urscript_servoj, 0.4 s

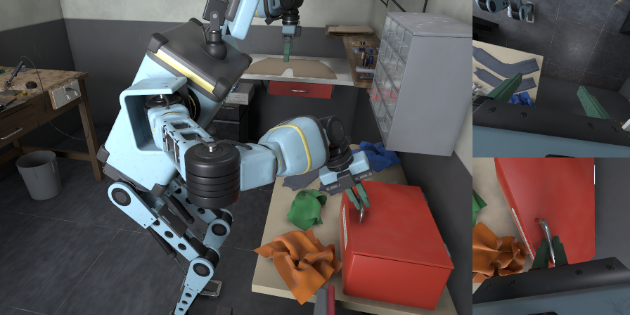R joints 128 58 -96 115 -115 71 -28, 578 -274 163, 53 1 -85, 85 0 53, 11. L joints 56 118 2 119 126 -100 27, 316 431 349, 0 0 -100, 0 100 0, 110. Torso joints 339. Base. Camera 431 -1013 672, -19 85 -49, 97 22 0
servoj([2.2366, 1.0117, -1.6801, 2.0158, -2.0110, 1.2370, -0.4810]) # right
rq_move(230) # right
servoj([0.9818, 2.0536, 0.0354, 2.0833, 2.2071, -1.7487, 0.4757]) # left
rq_move(0) # left
set_torso([0.339])
set_base([0.000, 0.000, 0.0000])

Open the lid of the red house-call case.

servoj([2.2425, 1.0080, -1.6750, 2.0080, -2.0010, 1.2420, -0.4888]) # right
rq_move(237) # right
servoj([0.9809, 2.0535, 0.0354, 2.0829, 2.2068, -1.7484, 0.4754]) # left
